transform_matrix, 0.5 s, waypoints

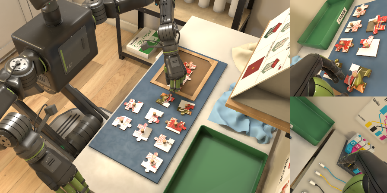R 441 -449 226, 0 0 -100, 100 0 0, 96, tips 15 -12 123, 21 106 124, 4 106 125, -13 107 122, -28 104 102. L 466 134 68, 0 -1 -100, -78 63 -1, 26, tips 15 -26 124, 24 -67 126, 7 -68 125, -9 -40 66, -22 -40 59. Base. Camera 792 -642 1010, -32 55 -77, 86 50 0
right matrix: 0.000 1.000 -0.003 0.441 1.000 0.000 0.001 -0.449 0.001 -0.003 -1.000 0.226; gripper: 0.096; thumb: 0.015 -0.012 0.123; index: 0.021 0.106 0.124; middle: 0.004 0.106 0.125; ring: -0.013 0.107 0.122; little: -0.028 0.104 0.102
left matrix: -0.632 -0.775 -0.003 0.466 -0.775 0.632 -0.013 0.134 0.012 -0.006 -1.000 0.068; gripper: 0.026; thumb: 0.015 -0.026 0.124; index: 0.024 -0.067 0.126; middle: 0.007 -0.068 0.125; ring: -0.009 -0.040 0.066; little: -0.022 -0.040 0.059
base: 0.000 0.000 0.000

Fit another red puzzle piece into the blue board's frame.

right matrix: 0.000 1.000 -0.002 0.441 1.000 0.000 0.002 -0.449 0.002 -0.002 -1.000 0.226
left matrix: -0.678 -0.735 -0.005 0.467 -0.735 0.678 -0.001 0.009 0.004 0.003 -1.000 0.055; gripper: 0.027; thumb: 0.015 -0.025 0.124; ring: -0.010 -0.040 0.065; little: -0.021 -0.040 0.059
